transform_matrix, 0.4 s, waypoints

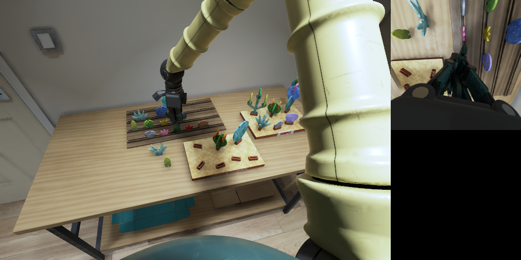R 754 -156 135, 1 1 -100, 90 -44 1, 4. Base. Camera 127 -27 700, 66 -23 -71, -33 -94 0
matrix: 0.439 0.898 0.011 0.754 0.898 -0.439 0.010 -0.156 0.013 0.005 -1.000 0.135; gripper: 0.004
base: 0.000 0.000 0.000

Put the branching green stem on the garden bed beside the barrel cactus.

matrix: 0.511 0.860 0.005 0.679 0.860 -0.511 0.002 -0.196 0.004 0.004 -1.000 0.119; gripper: 0.000
